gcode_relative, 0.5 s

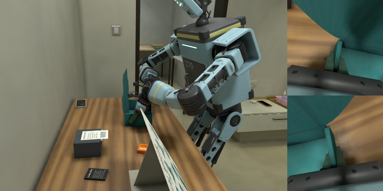R 398 -160 802, 45 -14 -88, -30 -95 0, 9. L 480 51 817, 47 -14 -87, -30 -95 -1, 9. Base. Camera 718 1097 1333, -26 -91 -33, -96 27 2

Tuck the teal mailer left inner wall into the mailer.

T1 G91 G1 X0.0 Y0.0 Z0.0 A0.0 B0.0 C0.0 S6.7
T2 G91 G1 X0.2 Y0.4 Z-26.9 A0.0 B0.0 C0.0 S6.7
